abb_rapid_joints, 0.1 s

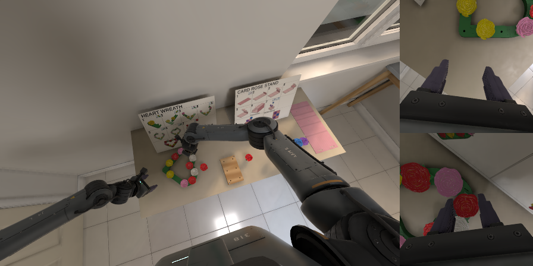R joints 57 11 -99 71 -56 -26 -82, 432 -6 36, 8 9 -99, 72 -69 -1, 44. L joints 65 64 -116 120 -32 -27 -112, 309 237 108, 14 -25 -96, -87 -50 0, 66. Torso joints 585. Base. Camera 214 -16 892, 35 -10 -93, -28 -96 0
T_ROB_R: MoveAbsJ [56.7,10.8,-99.1,71.2,-56.1,-26.5,-82.4], vmax, fine, tool0;
T_ROB_R: g_MoveTo 43.6;
T_ROB_L: MoveAbsJ [65.0,64.1,-115.6,119.9,-32.0,-26.6,-112.2], vmax, fine, tool0;
T_ROB_L: g_MoveTo 65.8;
Set_torso [585.1];
Set_base [0.0,0.0,0.0];

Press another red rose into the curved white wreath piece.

T_ROB_R: MoveAbsJ [56.7,10.9,-99.2,71.5,-56.3,-26.9,-82.1], vmax, fine, tool0;
T_ROB_R: g_MoveTo 33.8;
T_ROB_L: MoveAbsJ [65.1,64.2,-115.6,120.1,-32.2,-26.6,-112.1], vmax, fine, tool0;
Set_torso [584.2];
Set_base [0.0,-0.1,0.0];
